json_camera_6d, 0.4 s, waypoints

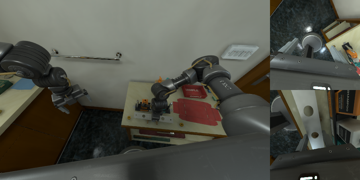R 138 204 680, 0 61 79, 14 -78 61, 47. L -304 83 490, 0 62 79, 81 -46 36, 110. Camera 1539, 0 -62 -79
{"right": {"position": [0.138, 0.204, 0.680], "rotation": [-0.990, -0.110, 0.087, 0.140, -0.781, 0.609], "gripper": 0.047}, "left": {"position": [-0.304, 0.083, 0.490], "rotation": [-0.584, -0.637, 0.503, 0.811, -0.460, 0.361], "gripper": 0.110}}

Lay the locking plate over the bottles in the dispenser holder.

{"right": {"position": [0.144, 0.116, 0.630], "rotation": [-0.990, -0.108, 0.088, 0.139, -0.776, 0.616], "gripper": 0.034}, "left": {"position": [-0.304, 0.083, 0.490], "rotation": [-0.584, -0.637, 0.503, 0.812, -0.460, 0.360], "gripper": 0.110}}
